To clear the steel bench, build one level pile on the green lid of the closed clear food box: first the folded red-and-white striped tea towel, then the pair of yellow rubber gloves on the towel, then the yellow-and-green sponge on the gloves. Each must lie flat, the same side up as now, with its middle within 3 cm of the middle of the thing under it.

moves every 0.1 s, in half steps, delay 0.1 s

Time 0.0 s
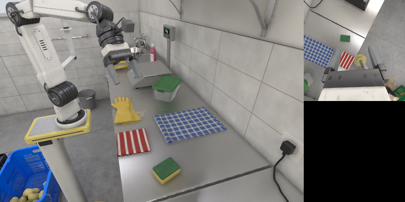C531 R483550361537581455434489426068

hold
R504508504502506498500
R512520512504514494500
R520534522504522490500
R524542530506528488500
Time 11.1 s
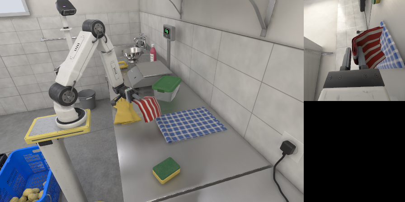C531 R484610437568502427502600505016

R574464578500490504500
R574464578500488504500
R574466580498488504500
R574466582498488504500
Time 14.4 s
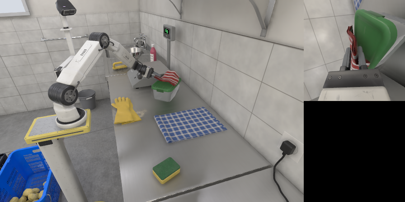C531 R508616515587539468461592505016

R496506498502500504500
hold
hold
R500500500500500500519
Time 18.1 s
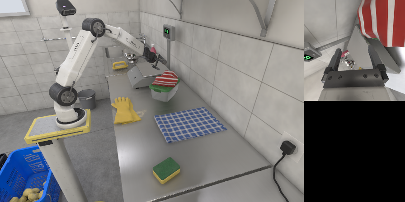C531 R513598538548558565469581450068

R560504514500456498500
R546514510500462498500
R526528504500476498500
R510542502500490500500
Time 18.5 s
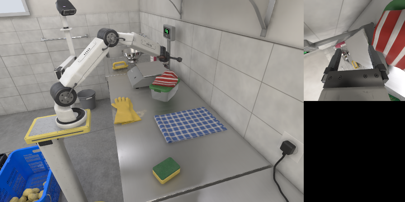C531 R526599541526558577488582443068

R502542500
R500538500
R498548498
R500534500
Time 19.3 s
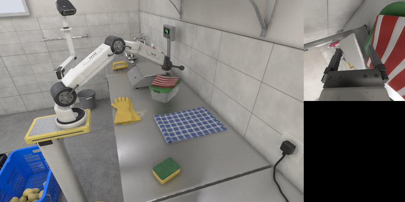C531 R528613542523558579491582443068

R496472488
R494454482
R494448480
R494456482
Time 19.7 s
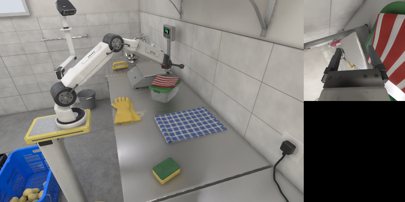C531 R527608539523557579491582443068

R496474488
R500490496
hold
R500500500
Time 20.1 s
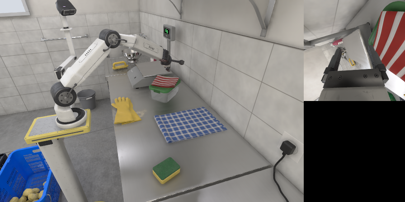C531 R526602537523558579491582443068

R496500496
R484506472498494500500
R470512444496490500500
R454516418494486502500
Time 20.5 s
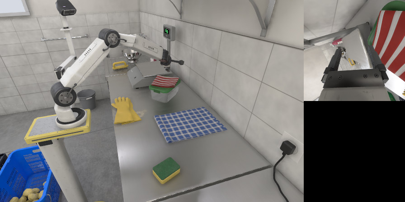C531 R525602534522558579492581442068

R442520404492482502500
R440524398494482500500
R440526402494484500500
R440532406496484500500
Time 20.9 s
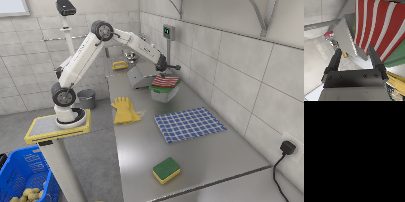C531 R514606515512562578498579438068

R440536406496484500500
R438542404496484500500
R436544404498484498500
R434546406498484498500
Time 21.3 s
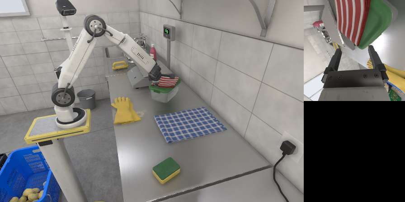C531 R501614495504564577505577436068

R432548406498484498500
R432550406498484498500
R434550410500486496500
R444546424500486496500
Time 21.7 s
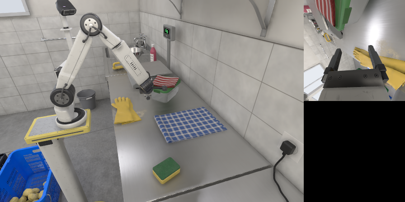C531 R487624475496564576514576437068

R456538442500488498500
R474522468
hold
hold
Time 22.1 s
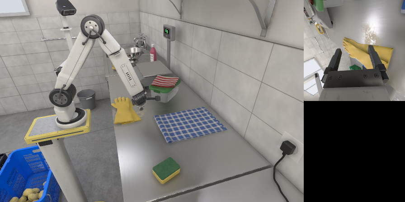C531 R477631462492564576520576438068

hold
R500500500
R500504500
R502522498
R502540498
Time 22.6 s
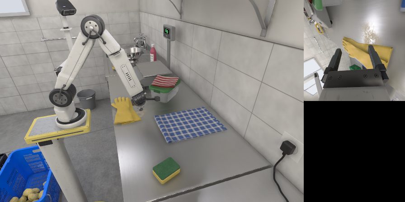C531 R477632462492564576520576438068

R494546498
R486542496500500498500
R470528490
R458510486
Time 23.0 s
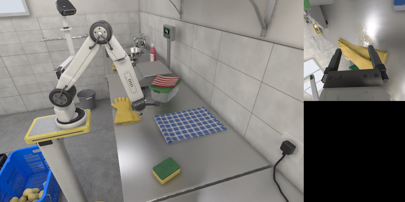C531 R476640462492564576521576438068

R452502486
R452500486
R454500488
R460500490
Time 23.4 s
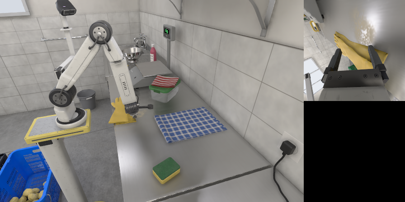C531 R467642459492564576521576438068

R476500494
hold
hold
R500500500
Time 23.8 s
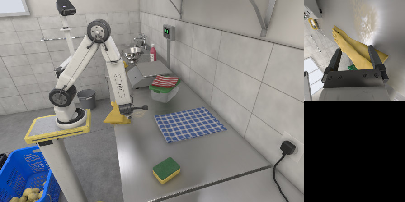C531 R461642457492564576521576438068

R500498500
R504488496
R506478490504498496500
R506476472510498490500
R502480452514498486500
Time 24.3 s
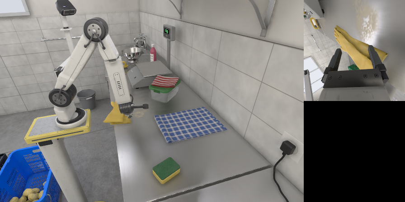C531 R462639456493563577523577440068

R490486436516498484500
R478494430518496486500
R464502428520496490500
R452506432520496494500
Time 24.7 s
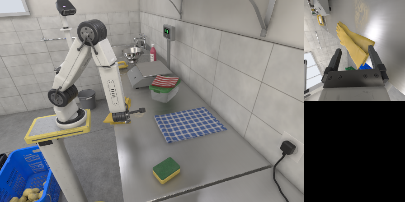C531 R459636442497553585532581450068

R440506438520494496500
R434508446520494498500
R432512460522494500500
R434518476522496502500
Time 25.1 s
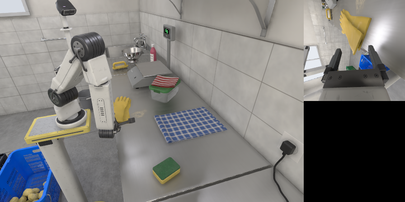C531 R447638429496540592536586464068

R446530498522500504500
R458538520524502504500
R468544540524506506500
R476544550522508506500
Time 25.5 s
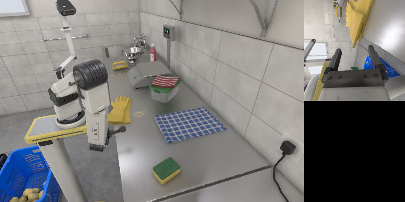C531 R436644430496523597534592480068

R482536546518508506500
R486526536512508506500
R492516520506504504500
hold
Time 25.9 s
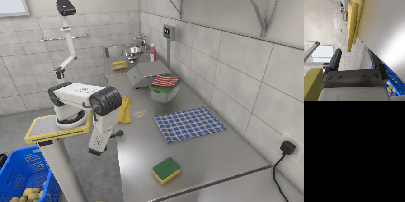C531 R432651439501511599529595489068

R500500500
hold
R500498504
R498500518
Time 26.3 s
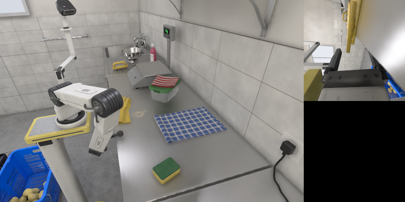C531 R432652440501511599529595490068

R496500536
R492498550
R492498554500500500460
R492496548500500500460
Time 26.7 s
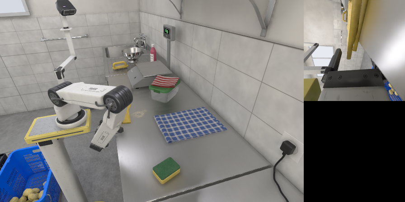C531 R431651448500511599529595490067

R494494538500502500460
R496490522500502500464
R500486508
R506490502
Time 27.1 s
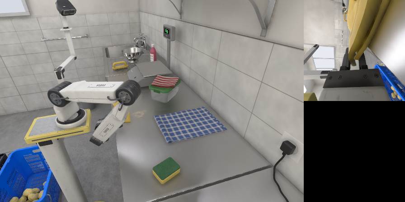C531 R429649454500509600529595491017

R502488500
hold
hold
hold
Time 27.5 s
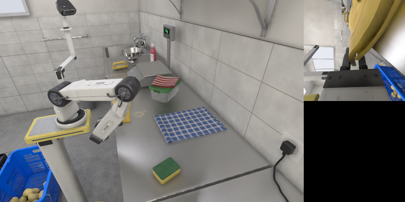C531 R430647454501511599528595489016

R506488496508500510500
R514476492514500520500
R522466486516500528500
R530456484518500534500
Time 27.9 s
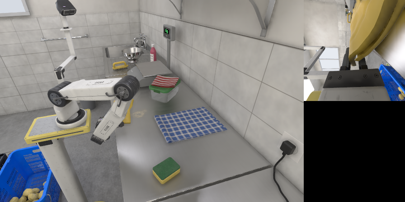C531 R432644453500505600519598495016

R540446484518500534500
R550440488516500530500
R558432492512500526500
R566424496510500522500
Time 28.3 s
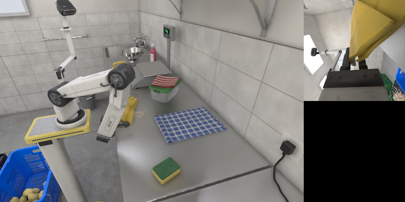C531 R441632450500493600496600507016

R568416502506498518500
R566410510504498512500
R558406518504498508500
R552404524
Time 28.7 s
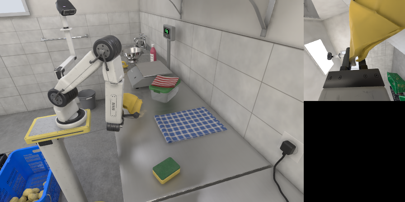C531 R455614452500490599485598510016

R542400532502498500500
R532398538500496498500
R520398546500496498500
R512402554498498496500
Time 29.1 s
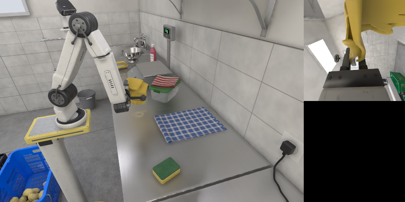C531 R463593459497490599484598510016

R504408562498500494500
R504414570498504492500
R512424580498508490500
R522436588498512490500
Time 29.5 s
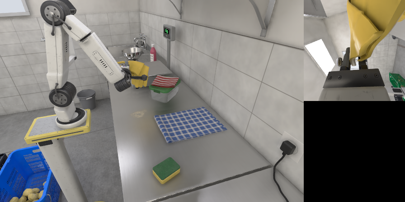C531 R464574473498492600489599508016

R534448592498518488500
R544458594498522488500
R554468594496524486500
R562476594494526486500
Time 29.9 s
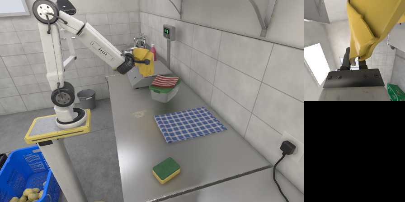C531 R471563493510493599498600507016

R568486594494526486500
R572494592494528488500
R574502590492528488500
R576508588490528486500
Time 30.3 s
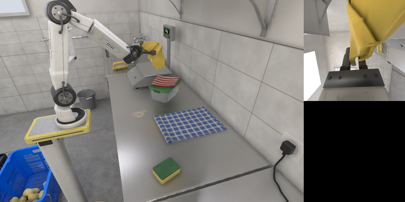C531 R485559512528495596508600503016

R578514586490528486500
R580518584490528488500
R580524582490528488500
R578530580490526488500
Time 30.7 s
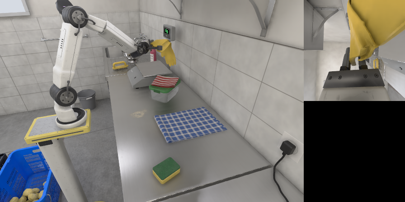C531 R501561531546498589516599494016

R568534568490522490500
R552534552490518492500
R530524528
hold
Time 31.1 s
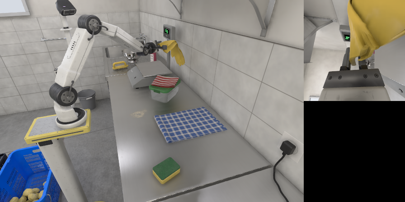C531 R513567544558500581521597486016

hold
hold
R502502500
R502504498
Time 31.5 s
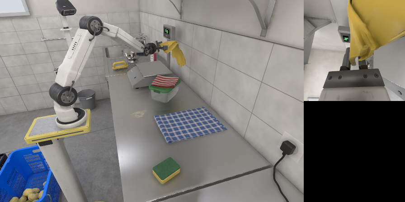C531 R514567544558500581521597485016

R500516490
R496534480498500500500
R494550472
R492560464496500498500
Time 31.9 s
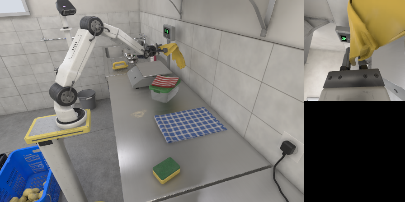C531 R513572541558501581521597484016

R492564460
R490562458496500500500
R488558454496500502500
R486554452496500502500
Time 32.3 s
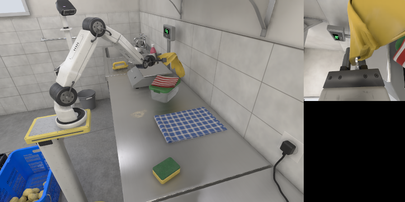C531 R511585533558502581521596482016

R484552450496500502500
R484552450496500504500
R482550454498500506500
R478548460500502506500
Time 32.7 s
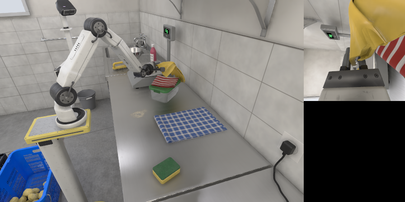C531 R508596522558506581518596479016

R474544464502502510500
R470542470502500512500
R468540474504500514500
R466540476504502514500
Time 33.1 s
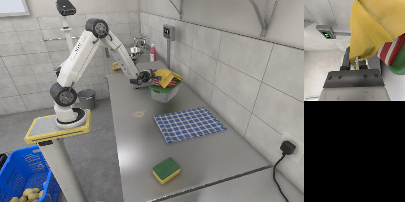C531 R502606515558510581511597480016

R464534476506502518500
R466530476508502520500
R470522480508502520500
R476516486506504518500
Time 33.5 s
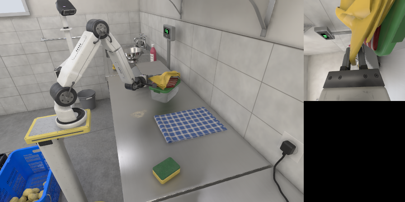C531 R495613510558513580498599485016

R486508492504502512500
hold
hold
hold
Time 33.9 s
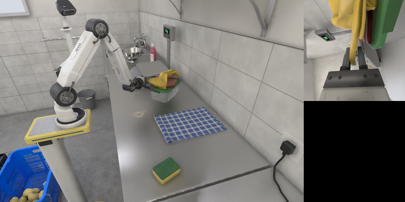C531 R493614508558515580491599488016

R504484506494500488500
R506468514488498474500
R510456520486496466500
R510452522484496464500
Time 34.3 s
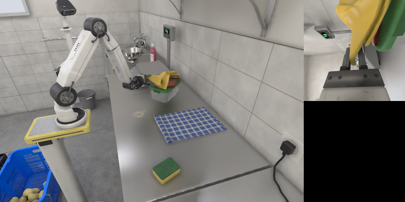C531 R493610510559513580503598482016

R510452520486496466500
R508460518488496470500
R504474510492498482500
hold
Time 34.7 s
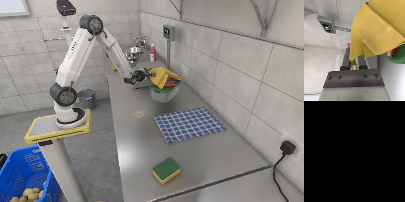C531 R495601514559507581526593473016

R500500500
hold
hold
hold
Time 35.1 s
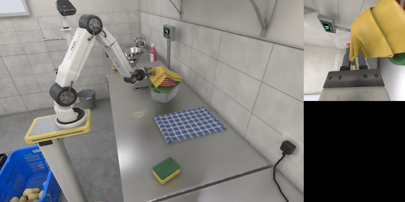C531 R495601514559507581526593473016

R490508490502500502500
R482516482502500504500
R480522478502500508500
R480526480502500512500
R482528484502500512500
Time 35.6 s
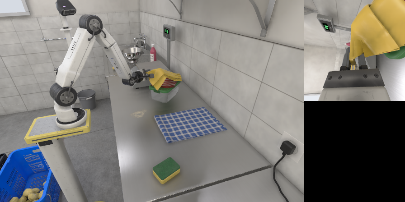C531 R493603511559508581523594474016

R486528488502502512500
R492518494
R498506498500500502500
hold
